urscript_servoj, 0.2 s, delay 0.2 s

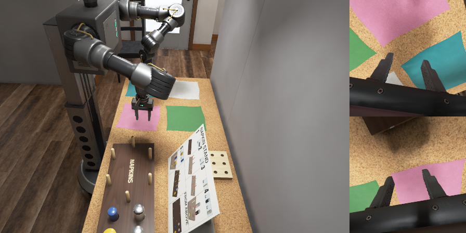R joints 81 24 -118 134 -73 -28 108, 313 -189 129, 0 0 -100, -100 0 0, 56. L joints 93 2 -128 136 -60 -23 85, 290 120 159, 0 0 -100, -75 67 1, 56. Torso joints 869. Base. Camera 489 -1098 934, 0 76 -65, 100 5 6
servoj([1.4096, 0.4120, -2.0518, 2.3392, -1.2660, -0.4800, 1.8856]) # right
rq_move(125) # right
servoj([1.6293, 0.0387, -2.2265, 2.3820, -1.0454, -0.4060, 1.4817]) # left
rq_move(126) # left
set_torso([0.869])
set_base([0.000, 0.000, 0.0000])

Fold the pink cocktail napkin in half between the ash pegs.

servoj([1.3776, 0.2642, -2.1461, 2.3222, -1.2168, -0.5554, 2.0080]) # right
servoj([1.5518, -0.0568, -2.2535, 2.3228, -1.0535, -0.4596, 1.8661]) # left
